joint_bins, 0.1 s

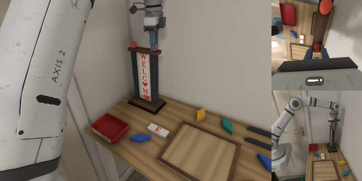R joints -10 37 66 0 77 -89, 690 115 328, 0 0 -100, 99 17 0, 26. Torso joints 536. Base. Camera 113 -180 526, 68 49 -54, 54 -84 -8

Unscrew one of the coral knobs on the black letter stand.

128 128 128 128 128 82 0 128 128 128 128
